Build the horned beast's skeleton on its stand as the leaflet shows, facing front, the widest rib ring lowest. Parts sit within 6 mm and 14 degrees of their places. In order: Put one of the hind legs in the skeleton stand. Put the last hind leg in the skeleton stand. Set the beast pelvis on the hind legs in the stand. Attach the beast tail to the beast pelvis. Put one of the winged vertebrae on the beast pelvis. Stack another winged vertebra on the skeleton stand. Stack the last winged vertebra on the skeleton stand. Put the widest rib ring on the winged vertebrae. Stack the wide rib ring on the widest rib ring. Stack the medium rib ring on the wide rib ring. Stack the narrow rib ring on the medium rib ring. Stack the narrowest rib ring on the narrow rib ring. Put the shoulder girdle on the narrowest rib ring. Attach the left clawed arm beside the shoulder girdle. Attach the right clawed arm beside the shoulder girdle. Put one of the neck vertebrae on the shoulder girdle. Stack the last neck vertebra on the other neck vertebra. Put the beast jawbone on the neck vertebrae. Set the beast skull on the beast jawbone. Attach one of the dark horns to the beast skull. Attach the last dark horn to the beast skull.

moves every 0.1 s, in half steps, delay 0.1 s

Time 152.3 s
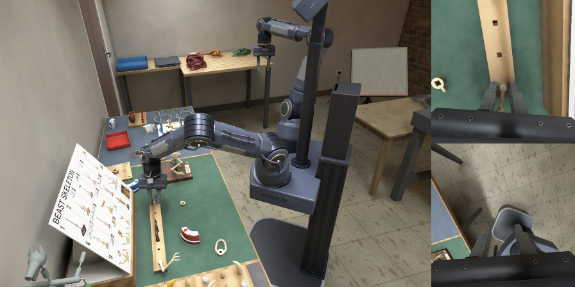C531 R559619634500600501600500501041e610568575 L425709479493599488400493498015e481607447

hold
hold
L503494500e502502493
L503480500
L501462502
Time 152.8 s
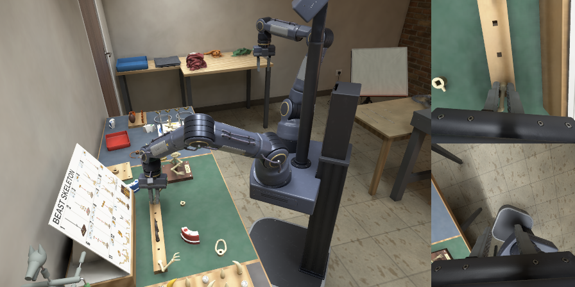C531 R559619634500600501600500501041e610568575 L425708479493599488400493498013e481607447

L499432508506500498500
L496408521511500494500
L493396540514500492500e515478503
L496398561512500493500e505484514
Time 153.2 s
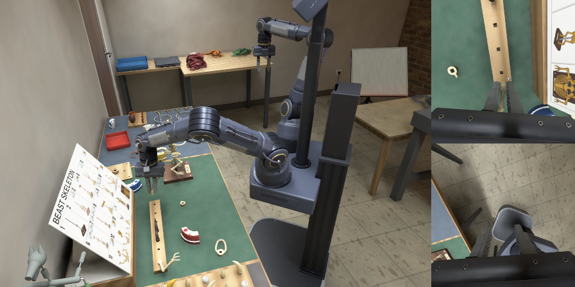C531 R559619634500600501600500501041e610568575 L424692482496600493400496498013e486601447

L499400571508500494500e501482527
L502402579506500495500e497482535
L505404582e493484540
L506408581e491486544
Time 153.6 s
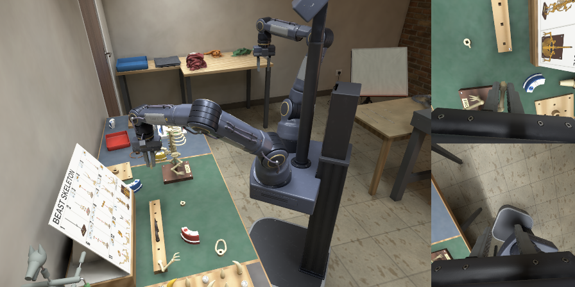C531 R559619634500600501600500501041e610568575 L424670498500600500400500498013e486597452

L506408584e489490551
L507410585
L509414584
L514412590
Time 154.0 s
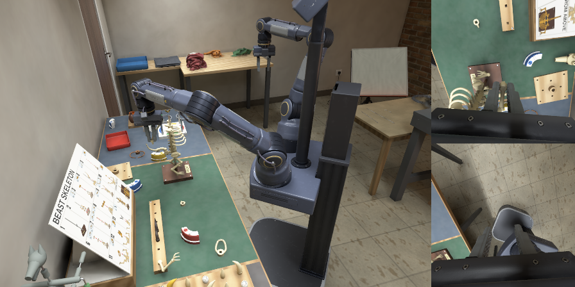C531 R559619634500600501600500501041e610568575 L425650517501600500400501498013e484595463

L519420594
L526432593
L540464592e497504562
L555494589503500500500e499502541
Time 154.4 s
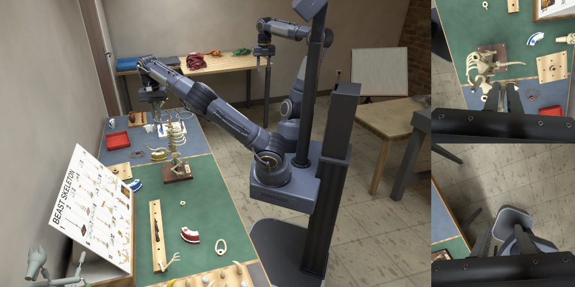C531 R559619634500600501600500501041e610568575 L430634537500600500400500498013e482594480

L550524565
L532536536
L515526513
L505510504500502500500
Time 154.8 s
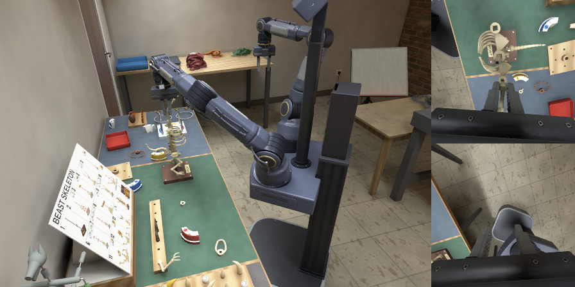C531 R559619634500600500600500501041e610568575 L438639550501600500400501498013e482594486

hold
L502498499500500500500
hold
L500504497494498499500
L499512498490498497500
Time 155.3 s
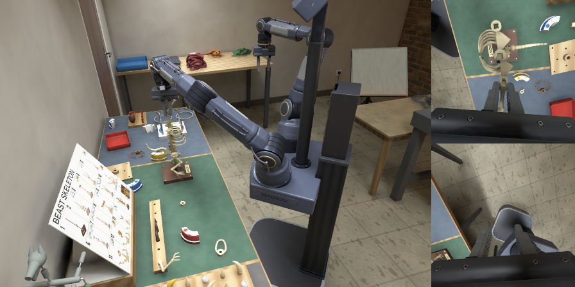C531 R559619634500600500600500501041e610568575 L439640550501600500400501498013e482594486

L500516500490498497500
L502514499497500500500
L502514499506500501500
L502514496510500503500
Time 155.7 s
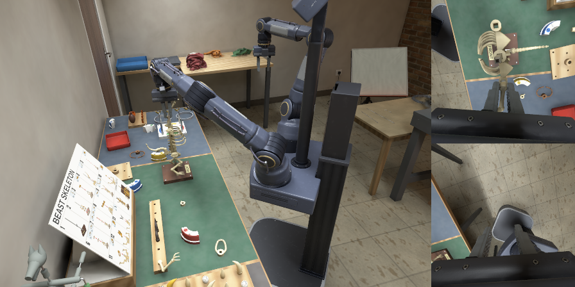C531 R559619634500600500600500501041e610568575 L438643550502600495400502497013e481596489

L503508498507500502500
L502502499
hold
hold
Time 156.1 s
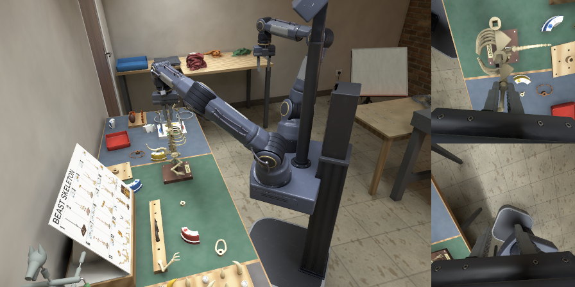C531 R559619634500600500600500501041e610568575 L438645550501600499400501497013e481595485

hold
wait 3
L502500496
hold
hold
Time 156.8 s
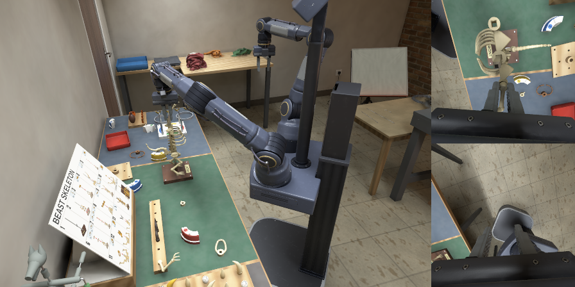C531 R559619634500600500600500501041e610568575 L438646550501600500400501497013e481595485

L503498498500500500510
L503498498500500500509
hold
hold
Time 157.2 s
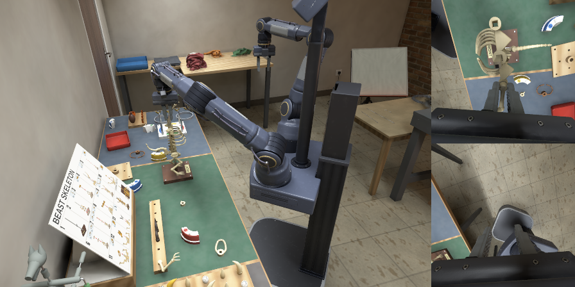C531 R559619634500600500600500501041e610568575 L438646550501600500400501497013e481595485

hold
hold
L500492500
L500462500
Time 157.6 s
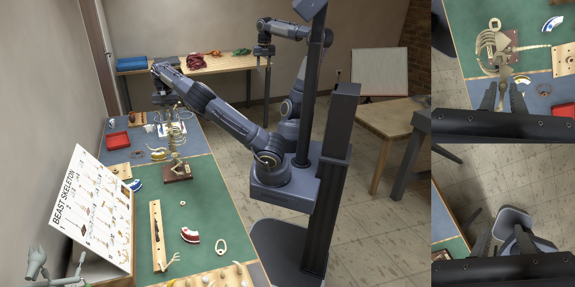C531 R559619634500600500600500501041e610568575 L438645550501600499400501497022e481595485

L502428496500500500505
L507410477e515484503
L515412451500498500500e520478480
L523452415e531468431
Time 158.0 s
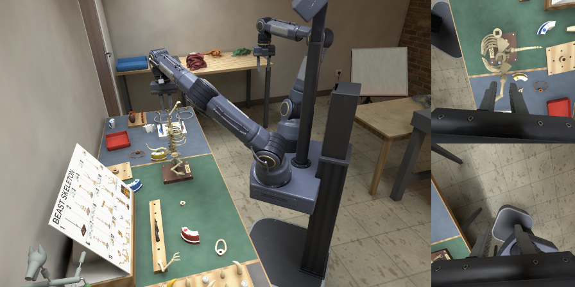C531 R559619634500600500600500501041e610568575 L439630546501600500400501497027e483592487

L527498391501496502500e545464395
L526522377501494502500
L525530375501494502500
L522534380503494500500
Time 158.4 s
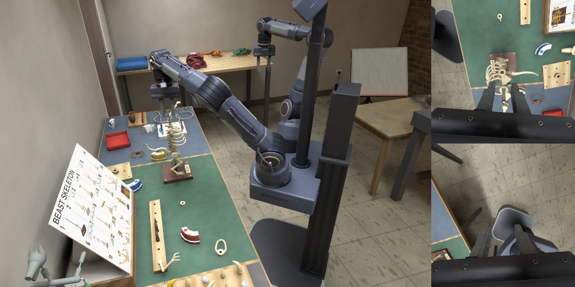C531 R559619634500600500600500501041e610568575 L444630522500600500400500493027e494585467

L517538384502494499500
L513544382500492500500
L511548383501490502500
L508548388502490503500
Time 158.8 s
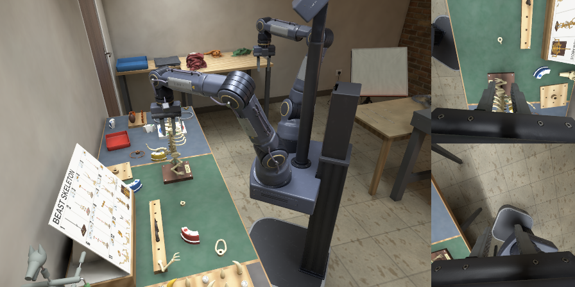C531 R559619634500600500600500501041e610568575 L447639497499600502401499488027e511578454

L504552386502490503500
L502556388502490503500
L501560389502490503500
L499560390502490503500
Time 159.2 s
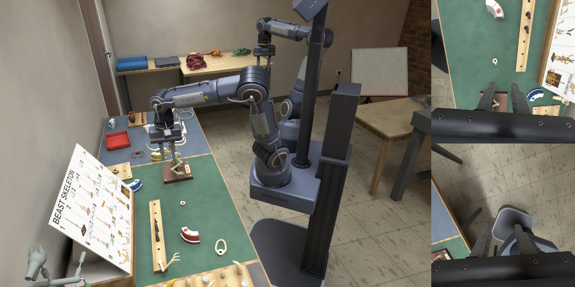C531 R559619634500600500600500501041e610568575 L448651472497600504402497480027e523574452

L496562390502488503500e494510479
L496564392502488503500
L497564391502490503500
L497564391501490504500
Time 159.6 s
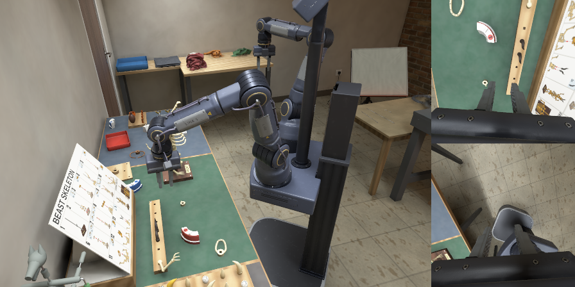C531 R559619634500600500600500501041e610568575 L447666448494600506404496472027e523576448

L497560394501488504500
L496560392502488503500
L497562394502490503500e476544445
L495566395501488504500e478552441
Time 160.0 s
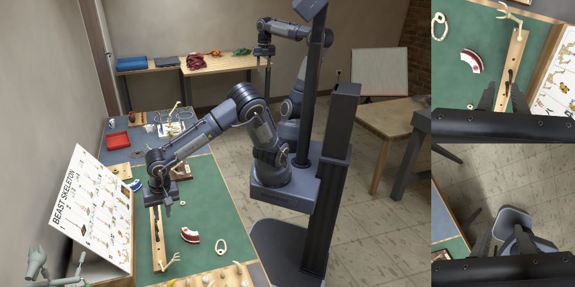C531 R559619634500600500600500501041e610568575 L445680424491599507407494464027e517582440

L496566405500490503500
L495562428500492503500
L496552455500494503500
L497530480
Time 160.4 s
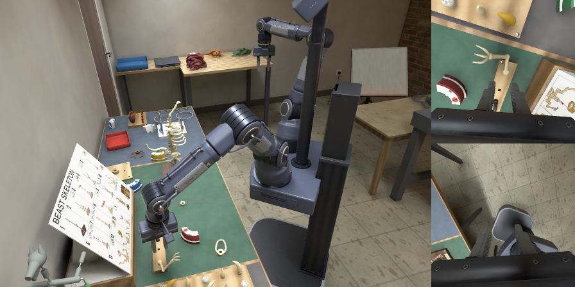C531 R559619634500600501600500501041e610568575 L444694405489599508410493457027e512593428

hold
L501496502
hold
hold
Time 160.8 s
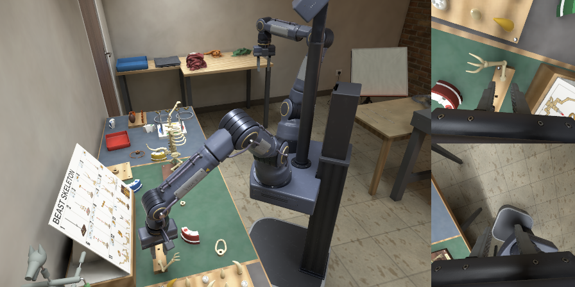C531 R559619634500600501600500501041e610568575 L444697404488599507410493457027e511596426

hold
hold
L502498503
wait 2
L501498502
hold
L500510503
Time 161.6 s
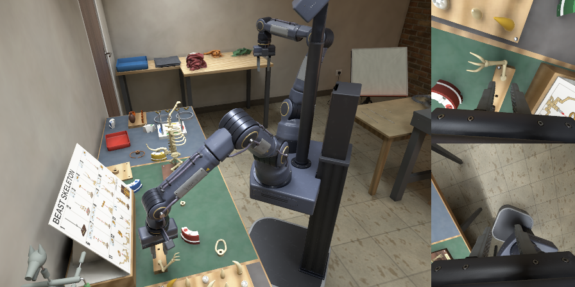C531 R559619634500600501600500501041e610568575 L444697404488599507410493457027e511596427

L498532504497502502500
L496548505
L494550505
L495538504
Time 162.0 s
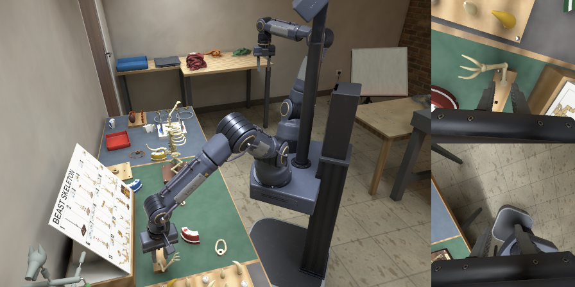C531 R559619634500600501600500501041e610568575 L443705405488599506410491458027e509598425

L498518501498500501500
L501504502498500501473
hold
L503498500
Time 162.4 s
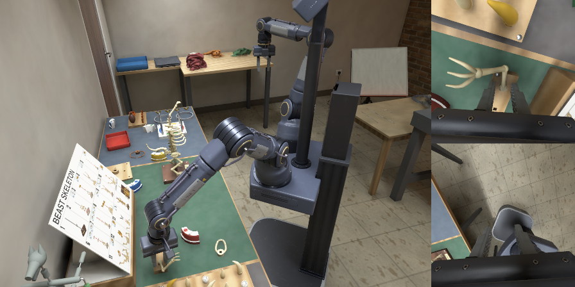C531 R559619634500600501600500501041e610568575 L442709405487599505410491458027e507601424

hold
hold
hold
L503490500
L503472500
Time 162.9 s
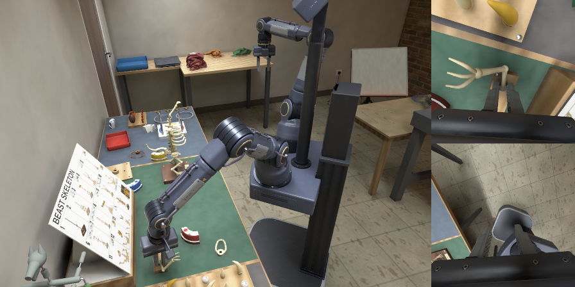C531 R559619634500600501600500501041e610568575 L442708405487599505410490458013e507601424

L502452516e517474512
L501436544
L502430572499500498500
L502430594499500496500
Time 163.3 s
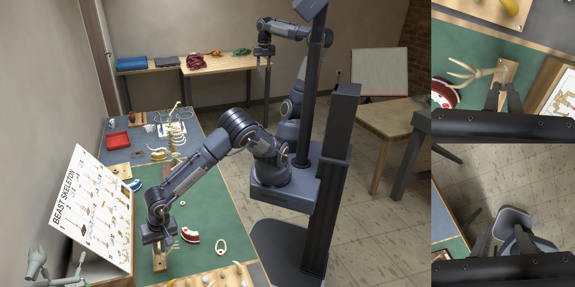C531 R559619634500600501600500501041e610568575 L442698411487599505410490458013e510596428

L503436603499500496500
L504438610499500496500
L504442608499500496500
L503440609499500496500
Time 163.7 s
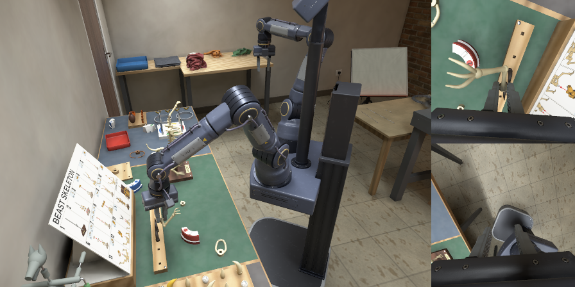C531 R559619634500600501600500501041e610568575 L443684434490599504410493458013e513584440

L504442608
L504442610500500497500e513482523
L504442610499500496500
L503442606499500496500
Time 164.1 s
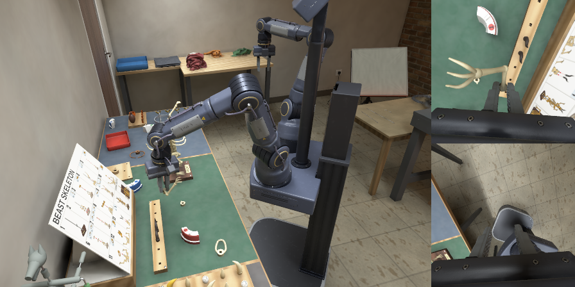C531 R559619634500600501600500501041e610568575 L443671458493600503410495458013e517578447

L501442607500500497500
L503442606499498496500
L503444606
L503442609499500496500
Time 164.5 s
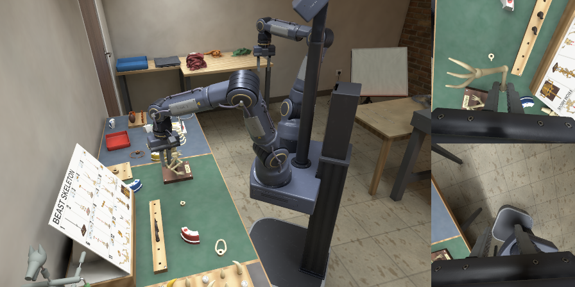C531 R559619634500600501600500501041e610568575 L444658482496600502410497457013e516577451

L504442610
L503444606500500497500e451516522
L503442609500500497500
L502444604499498496500
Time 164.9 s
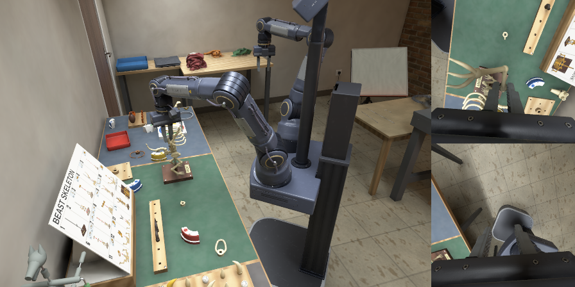C531 R559619634500600501600500501041e610568575 L444646506498600501410499457013e508579456

L504458595
L503488570499500498500
L503504540
L502504516
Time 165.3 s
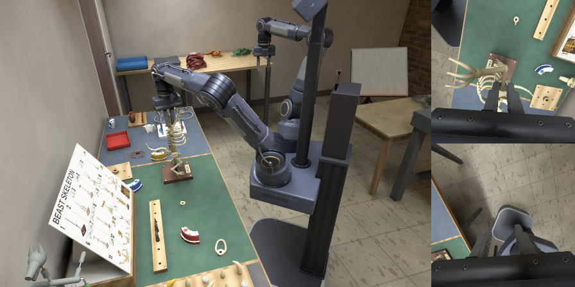C531 R559619634500600501600500501041e610568575 L444640524501600500410501456013e497582465

hold
hold
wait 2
L500498497
hold
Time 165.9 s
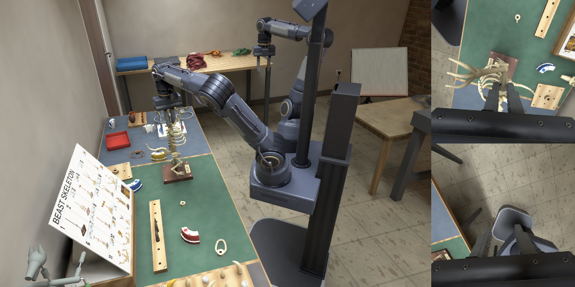C531 R559619634500600500600500501041e610568575 L444640525500600500410501456013e496583466

L502500496
hold
L502498499
L502498499502500499500
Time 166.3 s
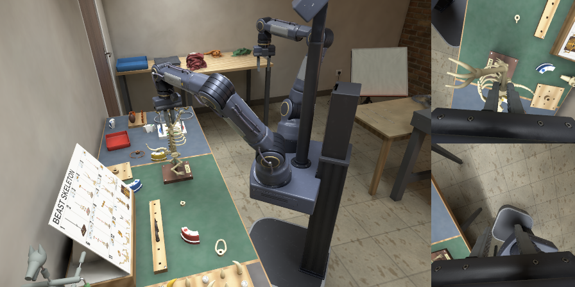C531 R559619634500600500600500501041e610568575 L444640525500600500410501456013e496583466

L503506498502498496500
L502512496501496494500
L502516496499496496500
L503516498
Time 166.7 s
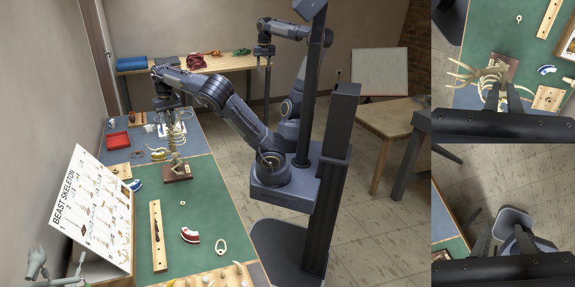C531 R559619634500600500600500501041e610568575 L444642524503600501411503455013e496583466

L503518500
L502518499
L503516500
L502516499e492508493
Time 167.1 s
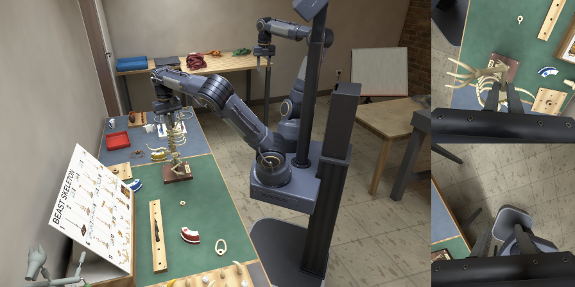C531 R559619634500600501600500501041e610568575 L444644524503600501411503454013e495583466

hold
hold
L502514499
hold
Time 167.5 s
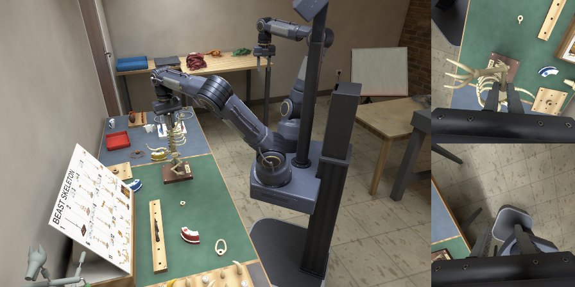C531 R559619634500600500600500501041e610568575 L444644524503600501411503454013e495584465

L502512499
L502500499
L502488499
L502480499
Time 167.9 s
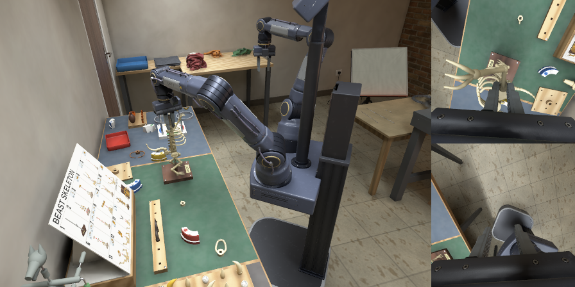C531 R559619634500600500600500501041e610568575 L444644524503600501411503454013e495584465

L502478499
L503484498
hold
hold
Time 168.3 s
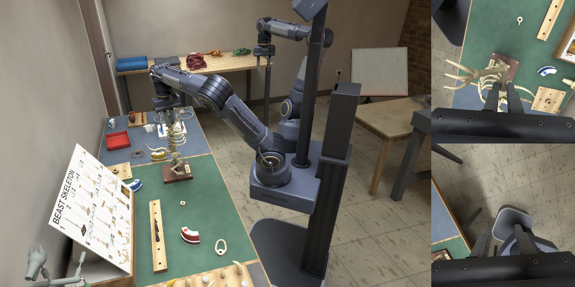C531 R559619634500600500600500501041e610568575 L444640524504600501411504454013e495584466

hold
L502496503493506508500
L502496506485512514500
L502500503487508510500
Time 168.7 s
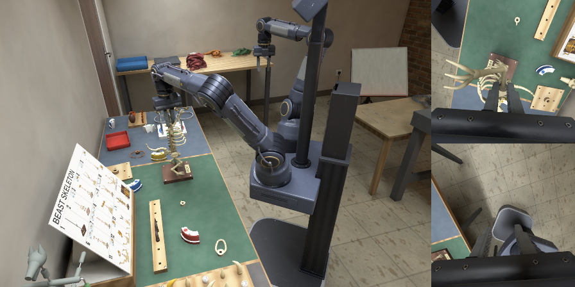C531 R559619634500600501600500501041e610568575 L444640525500600497410499457013e496583467

L503506500
L500512497
L502518499
L502520499504500502500
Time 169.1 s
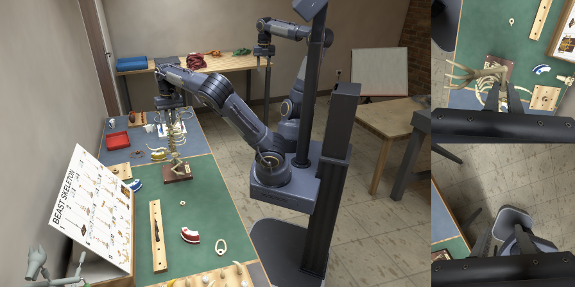C531 R559619634500600500600500501041e610568575 L444642525497600493409495459013e495583468

L503518498507500502500
L502510496506500501500
L502504496
hold
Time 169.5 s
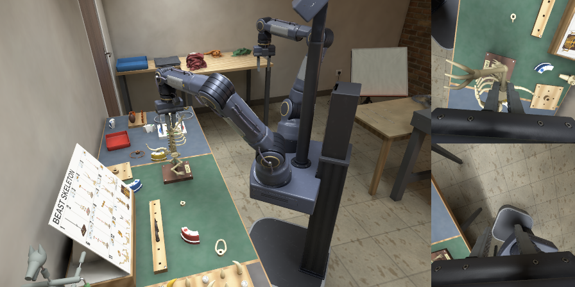C531 R559619634500600500600500501041e610568575 L444645525496600497409495459013e496583466

hold
hold
L503500498499500498510
L503500498499500498509
hold
